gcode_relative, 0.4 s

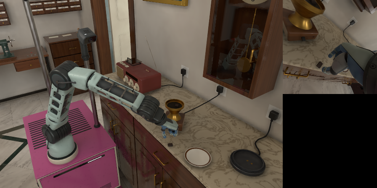R 801 375 68, -1 1 -100, 33 94 1, 22, tips 12 15 104, 13 63 105, 5 36 62, -9 34 55, -18 33 50. Camera 1435 -145 755, -76 44 -49, 52 85 -4

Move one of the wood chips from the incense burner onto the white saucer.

G91 G1 X-2.8 Y-2.2 Z-21.8 A-0.1 B0.0 C-8.7 S22.5
